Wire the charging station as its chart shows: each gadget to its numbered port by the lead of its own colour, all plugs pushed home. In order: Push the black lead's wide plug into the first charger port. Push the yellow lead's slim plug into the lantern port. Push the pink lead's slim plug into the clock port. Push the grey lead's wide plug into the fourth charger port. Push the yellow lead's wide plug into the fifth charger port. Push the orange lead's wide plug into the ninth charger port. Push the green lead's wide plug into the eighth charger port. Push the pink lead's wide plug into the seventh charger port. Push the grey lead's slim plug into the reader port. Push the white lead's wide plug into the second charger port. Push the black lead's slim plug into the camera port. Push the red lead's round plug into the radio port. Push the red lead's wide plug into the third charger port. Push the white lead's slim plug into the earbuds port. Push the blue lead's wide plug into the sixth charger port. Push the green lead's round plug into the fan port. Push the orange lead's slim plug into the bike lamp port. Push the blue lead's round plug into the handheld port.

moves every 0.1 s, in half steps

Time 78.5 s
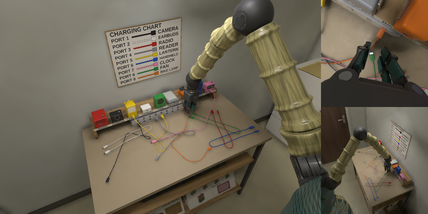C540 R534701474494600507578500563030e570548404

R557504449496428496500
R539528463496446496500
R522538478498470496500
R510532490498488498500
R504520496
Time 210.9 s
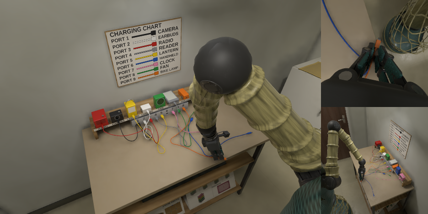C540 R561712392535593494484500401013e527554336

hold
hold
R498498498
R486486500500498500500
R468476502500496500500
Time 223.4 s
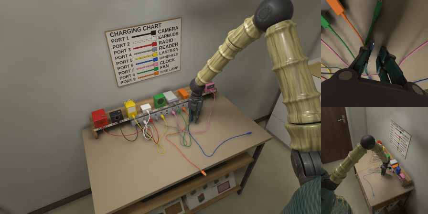C540 R539710462496599491592501461021e592554421

R480498504
R482498500
R490500498
R498504500
hold
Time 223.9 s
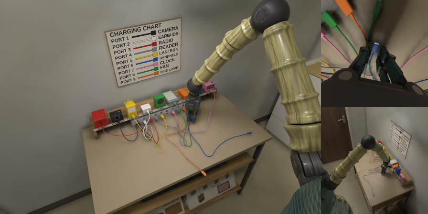C540 R535710462496599491592500462021e590555422

R502508504
R502502498500504500500
R504498494500510500500
R508496492502518500500
R512498492502524500500
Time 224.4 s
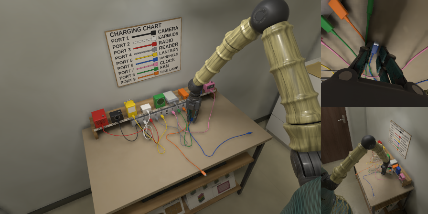C540 R536711462495599491589500455021e589555422

R514502490500528500500
R516502488500532500500
R516500486500534500500e496490488
R516500484500536500500e496490488
R514502484500536500500e492490484
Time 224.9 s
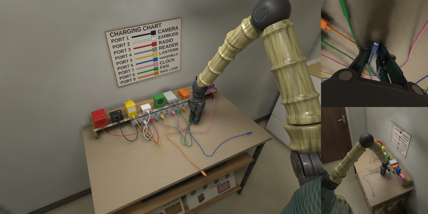C540 R540712459492599493572501430021e588552418

R512502484500532500500
R508498486500526500500
R508498490500520500500
R504500494
R502500498500504498500
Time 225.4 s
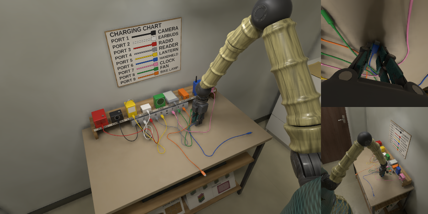C540 R543712456491599495555501417021e586550415

hold
R500498498500500500500
hold
hold
hold
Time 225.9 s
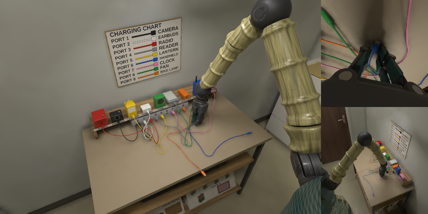C540 R543712456491599495555501416021e585550414

R492500498504502492500
R484500496508504484500
R478500492510504482500
R482500490508504486500
R490502496506504490500
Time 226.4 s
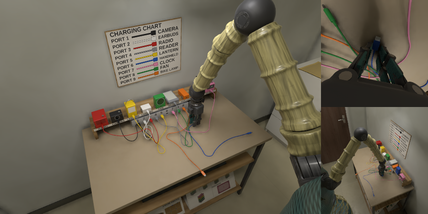C540 R539712455502600501552500415021e568550404

R494506498504502494500
hold
hold
hold
hold
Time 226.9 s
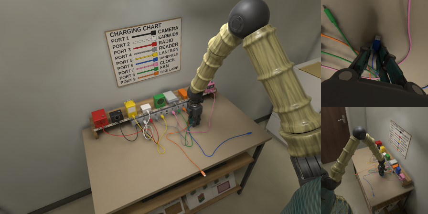C540 R539713455505600503551500414021e563550402

hold
R496502498
R494502496
hold
hold
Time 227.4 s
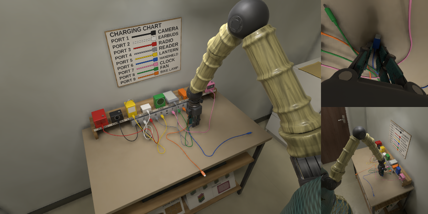C540 R538713455505600503551500414021e562550401

hold
hold
R498502498498500498478
hold
R500504498
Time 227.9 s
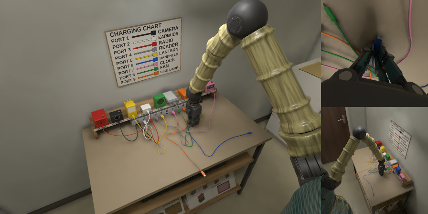C540 R538713455505600502551499414015e562551401

R500500498
R500484498500498500500
R496464496500492500500
R484442488500470500500
R470432482500448500500e544460475
